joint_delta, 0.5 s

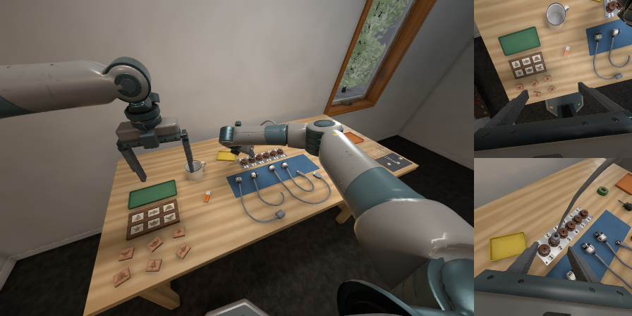R joints 82 26 -97 84 -134 91 -73, 777 -257 908, 42 -47 -78, -71 -70 3, 75. L joints 108 29 -92 113 107 -90 84, 516 87 1118, 0 0 -100, 0 -100 0, 128. Torso joints 732. Camera 138 -23 1465, 72 -21 -66, -27 -96 0

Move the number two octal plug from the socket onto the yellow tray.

R481462485429457490540500 L500500500501501500502500
